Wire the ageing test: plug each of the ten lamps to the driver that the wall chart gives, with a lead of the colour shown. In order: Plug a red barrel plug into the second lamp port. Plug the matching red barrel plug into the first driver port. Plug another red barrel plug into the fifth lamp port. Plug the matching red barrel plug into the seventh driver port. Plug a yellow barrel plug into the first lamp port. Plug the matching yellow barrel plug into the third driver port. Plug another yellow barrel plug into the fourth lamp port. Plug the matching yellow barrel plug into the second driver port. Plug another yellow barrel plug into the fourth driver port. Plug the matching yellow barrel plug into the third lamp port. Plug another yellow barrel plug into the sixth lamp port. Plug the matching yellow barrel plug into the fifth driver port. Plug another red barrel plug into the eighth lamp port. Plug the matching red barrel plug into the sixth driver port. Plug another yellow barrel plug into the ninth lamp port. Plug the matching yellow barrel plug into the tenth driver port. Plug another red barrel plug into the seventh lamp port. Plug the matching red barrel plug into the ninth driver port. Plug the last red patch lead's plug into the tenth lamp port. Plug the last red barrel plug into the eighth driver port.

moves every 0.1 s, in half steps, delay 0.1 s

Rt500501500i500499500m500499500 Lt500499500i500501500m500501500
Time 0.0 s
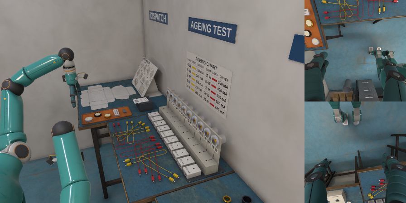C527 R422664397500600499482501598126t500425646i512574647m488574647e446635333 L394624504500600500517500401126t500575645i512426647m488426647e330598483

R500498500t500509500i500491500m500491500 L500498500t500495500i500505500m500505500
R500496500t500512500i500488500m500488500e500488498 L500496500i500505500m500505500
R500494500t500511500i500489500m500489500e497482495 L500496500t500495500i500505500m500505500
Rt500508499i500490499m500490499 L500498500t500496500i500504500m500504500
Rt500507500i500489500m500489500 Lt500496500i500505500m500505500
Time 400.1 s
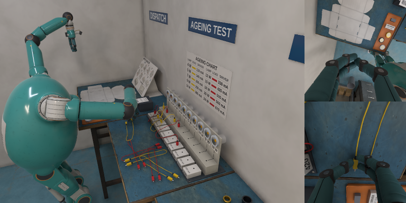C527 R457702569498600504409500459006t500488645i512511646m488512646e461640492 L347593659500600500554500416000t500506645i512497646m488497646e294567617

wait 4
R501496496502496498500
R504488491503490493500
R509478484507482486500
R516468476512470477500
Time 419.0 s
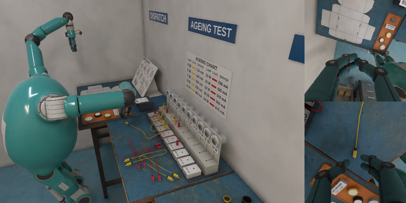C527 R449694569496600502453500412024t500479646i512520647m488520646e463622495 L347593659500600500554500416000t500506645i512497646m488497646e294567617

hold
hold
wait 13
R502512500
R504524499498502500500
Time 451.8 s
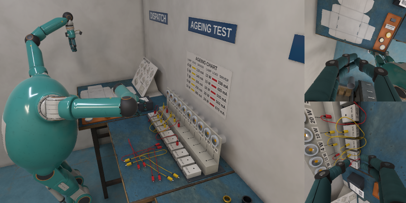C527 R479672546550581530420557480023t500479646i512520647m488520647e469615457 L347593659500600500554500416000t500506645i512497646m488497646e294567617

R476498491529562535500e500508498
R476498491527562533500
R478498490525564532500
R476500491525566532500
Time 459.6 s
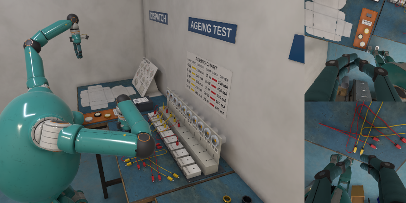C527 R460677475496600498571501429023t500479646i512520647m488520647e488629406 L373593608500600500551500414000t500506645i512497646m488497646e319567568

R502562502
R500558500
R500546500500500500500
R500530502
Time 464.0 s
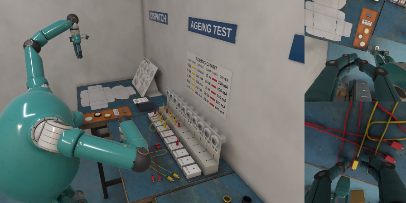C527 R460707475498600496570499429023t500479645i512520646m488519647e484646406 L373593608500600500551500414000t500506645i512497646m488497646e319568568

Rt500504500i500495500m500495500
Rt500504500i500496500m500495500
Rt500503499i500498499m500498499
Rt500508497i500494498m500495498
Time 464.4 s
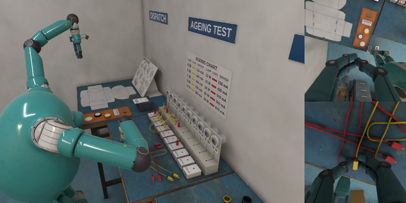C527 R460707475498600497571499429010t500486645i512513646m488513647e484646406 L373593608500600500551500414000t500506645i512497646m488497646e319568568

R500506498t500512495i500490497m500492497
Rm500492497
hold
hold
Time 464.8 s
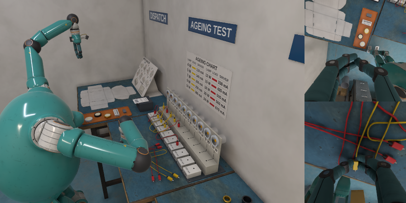C527 R460707475497600497571500429006t500489645i512511646m488512646e484646406 L373593608500600500551500414000t500506645i512497646m488497646e319568568

hold
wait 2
R498502498
R498498498
R500494498
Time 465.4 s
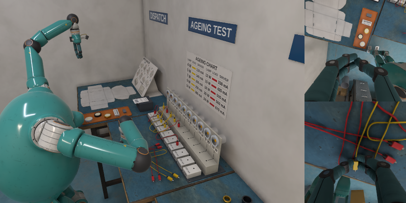C527 R460707475497600497571500429006t500489645i512511646m488512646e484646406 L373593608500600500551500414000t500506645i512497646m488497646e319568568

R500486500
R500480500
R500476500
R500476500
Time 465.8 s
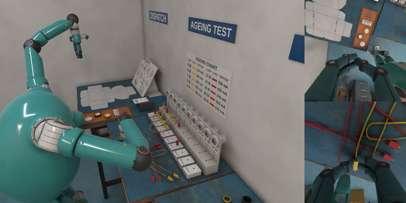C527 R460704475497600497571500429006t500489645i512511646m488512646e484645406 L373593608500600500551500414000t500506645i512497646m488497646e319568568

R500484500
hold
hold
hold
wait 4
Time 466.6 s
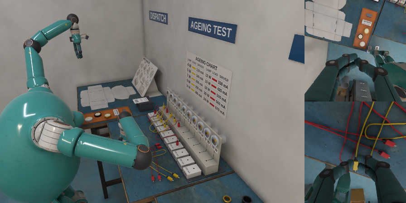C527 R460701475497600497571500429006t500489645i512511646m488512646e485643406 L373593608500600500551500414000t500506645i512497646m488497646e319568568

hold
hold
hold
hold
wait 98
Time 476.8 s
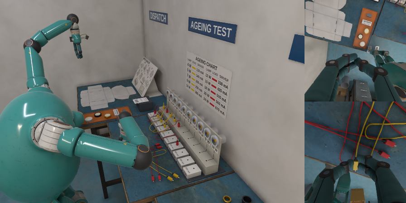C527 R460701475497600497571500429006t500489645i512511646m488512646e485643406 L373593608500600500551500414000t500506645i512497646m488497646e319568568

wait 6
L502502500
L505508497497500496500
L511518494492500491500
L515528493487500486500e486520513
L519538494482500483500e485526515
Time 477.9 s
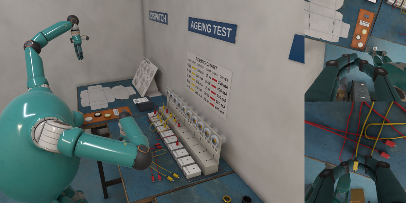C527 R460701475497600497571500429006t500489645i512511646m488512646e485643406 L375596607504600497550495414000t500506645i512497646m488497646e318569569

L527548493480498480500e484536522
Re502494502 L537558491475496478500e483548530
L549562482471496475500e487556535
L564564471466496474500e493564538
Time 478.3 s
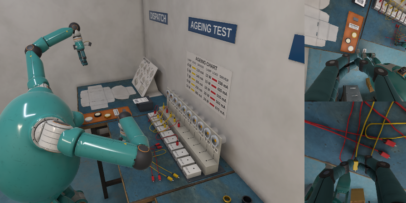C527 R460701475497600497571500429006t500489645i512511646m488512646e485643406 L381605605517597483550477417000t500506645i512497646m488497646e315577573

L577566456462498473500e504570542
L590562439456500474500e515578544
L601552425453502477500e529580545
L607554422454502485500e547576544
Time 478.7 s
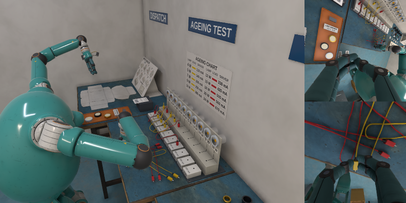C527 R460701475497600497571500429006t500489645i512511646m488512646e485642406 L400620593537581454542441431000t500506645i512497646m488497646e315592582

L610556425462500491500e559574539
L606568440471496500500e572572535
L607578454483494505500e585566528
L611588453492494512500e594562520
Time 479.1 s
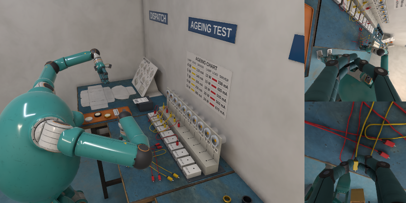C527 R460701475497600497571500429006t500489645i512511646m488512646e485642406 L423633578540565435540424449000t500506645i512497646m488497646e328608591

L613586443498496513500e602554512
L612584429502498512500e609546503
L610574417506500511500e611534492
L604564406510502510500e611524484
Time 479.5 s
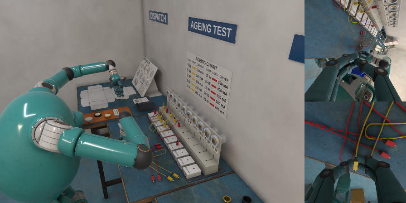C527 R460701475497600496571499429006t500489645i512511646m488512646e485643406 L447651564535567434548427451000t500506645i512497646m488497646e351621594

L594562398514504507500e609518476
L583556396515506505500e602510470
L575544397517506503500e597500462
L564540400519506502500e590496460
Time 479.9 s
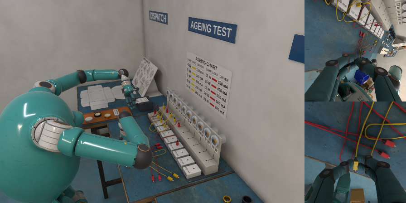C527 R460701475497600496571500429006t500489645i512511646m488512646e485642406 L465662545529574439549434444000t500506645i512497646m488497646e375624589

L554534404518506500500e580492460
L544530412518508498500e569490460
L535524422516508497500e559488460
L528518433513506495500e548488464
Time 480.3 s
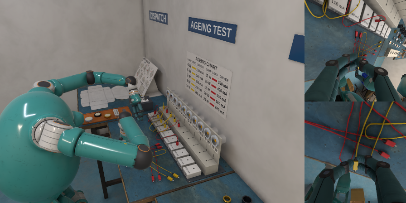C527 R460701475497600496571500429006t500489645i512511646m488512646e485643406 L478671522524582448546443431000t500506645i512497646m488497646e393623580

L522516445511504496500e538490468
L514512456509504496500e529492474
L510506469507504496500e521492482
L505506483
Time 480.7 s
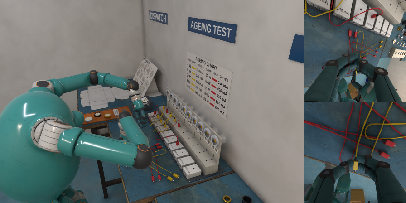C527 R460701475497600497571500429006t500489645i512511646m488512646e485642406 L482674512525585453542447426000t500506645i512497646m488497646e402621573

hold
hold
hold
L500500500
hold
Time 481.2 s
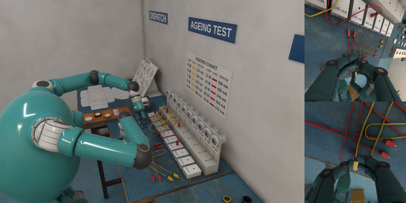C527 R460701475497600497571500429006t500489645i512511646m488512646e485643406 L483674509525586455541448425000t500506645i512497646m488497646e403620572

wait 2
L502504498
L503510495
L506518491
L509526484
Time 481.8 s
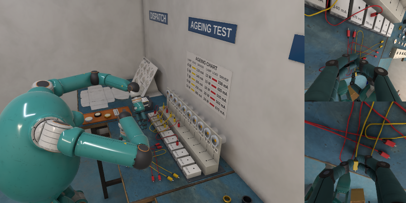C527 R460701475497600497571500429006t500489645i512511646m488512646e485643406 L484676509525586455541448425000t500506645i512497646m488497646e404621571

L512536477
L515546475
L519552472
L520556467
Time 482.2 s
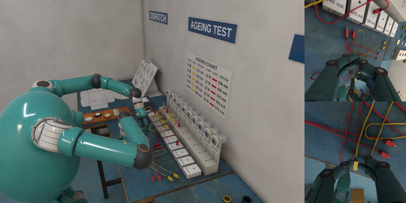C527 R460701475497600496571500429006t500489645i512511646m488512646e485643406 L487684504524586455541448425000t500506645i512497646m488497646e407625567

L518554468
L517548472
L514538479502500498500
L511532484
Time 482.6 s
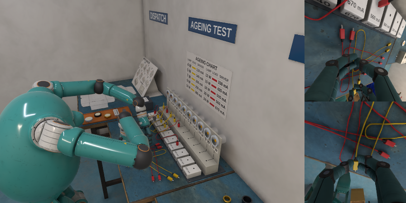C527 R460701475497600497571500429006t500489645i512511646m488512646e485643406 L491695497524586455541448425000t500506645i512497646m488497646e412632560

L506522489
L502512491
L502504498500500500500
hold
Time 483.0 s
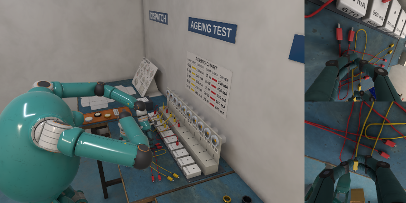C527 R460701475497600497571500429006t500489645i512511646m488512646e485643406 L492699495525586455541449425000t500506645i512497646m488497646e413635557

hold
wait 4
L502508500
L502516500
L500526500
